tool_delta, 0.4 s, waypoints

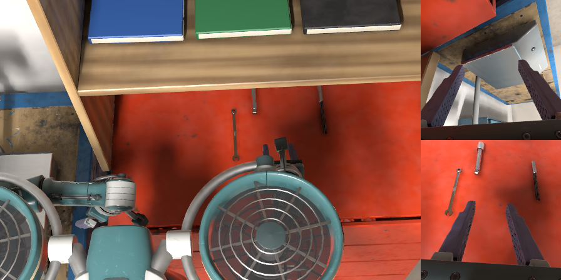R 93 1301 675, -3 62 79, 100 0 3, 45. L -332 1338 559, -46 85 26, -41 5 -91, 80. Camera 1409, -4 88 47, 100 5 0

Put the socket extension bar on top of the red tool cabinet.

R563468634498503501500 L500500500
